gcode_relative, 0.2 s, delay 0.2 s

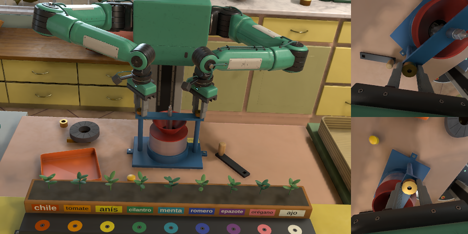R 571 -108 972, 0 0 -100, -80 -60 0, 30. L 571 99 972, -1 0 -100, -80 -60 0, 30. Base. Camera 1823 -74 1791, -83 6 -56, 3 100 6

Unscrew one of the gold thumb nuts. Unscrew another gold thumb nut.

T1 G91 G1 X0.0 Y0.0 Z0.0 A0.0 B0.0 C22.1 S0.0
T2 G91 G1 X0.0 Y0.0 Z0.0 A0.1 B0.2 C22.3 S0.0
